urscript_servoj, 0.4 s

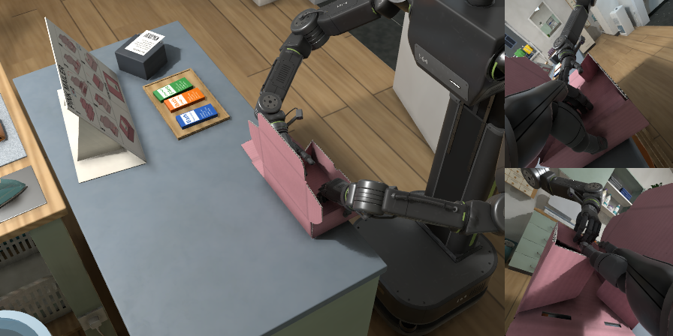R joints 42 43 -64 85 129 -41 -71, 498 -74 878, -3 55 -83, 34 79 51, 40, tips 56 75 72, 29 122 78, 5 132 82, -20 124 79, -41 104 69. L joints 45 39 -52 95 92 -68 -51, 485 90 916, -1 -14 -99, -3 99 -14, 47, tips 12 -7 104, 17 -65 105, 3 -68 106, -10 -65 102, -23 -65 92. Torso joints 756. Base. Camera 1077 806 2089, -30 -59 -75, -87 50 -5
servoj([0.7369, 0.7582, -1.1112, 1.4879, 2.2578, -0.7122, -1.2358]) # right
rq_move(130) # right
set_thumb([0.056, 0.075, 0.072]) # right
set_index([0.029, 0.122, 0.078]) # right
set_middle([0.005, 0.132, 0.082]) # right
set_ring([-0.020, 0.124, 0.079]) # right
set_little([-0.041, 0.104, 0.069]) # right
servoj([0.7932, 0.6828, -0.9026, 1.6563, 1.5971, -1.1809, -0.8835]) # left
rq_move(107) # left
set_thumb([0.012, -0.007, 0.104]) # left
set_index([0.017, -0.065, 0.105]) # left
set_middle([0.003, -0.068, 0.106]) # left
set_ring([-0.010, -0.065, 0.102]) # left
set_little([-0.023, -0.065, 0.092]) # left
set_torso([0.756])
set_base([0.000, 0.000, 0.0000])

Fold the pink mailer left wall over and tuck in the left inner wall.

servoj([0.7159, 0.7471, -1.1014, 1.4647, 2.2757, -0.7240, -1.2605]) # right
rq_move(109) # right
set_thumb([0.063, 0.068, 0.075]) # right
set_index([0.028, 0.122, 0.079]) # right
set_middle([0.004, 0.131, 0.083]) # right
set_ring([-0.020, 0.124, 0.078]) # right
set_little([-0.045, 0.101, 0.071]) # right
servoj([0.8678, 0.6766, -1.0003, 1.6210, 1.5753, -1.2210, -0.8222]) # left
rq_move(152) # left
set_thumb([0.013, -0.018, 0.104]) # left
set_index([0.017, -0.060, 0.104]) # left
set_middle([0.004, -0.064, 0.105]) # left
set_ring([-0.010, -0.062, 0.102]) # left
set_little([-0.023, -0.061, 0.092]) # left
set_torso([0.754])
set_base([0.000, 0.000, 0.0001])
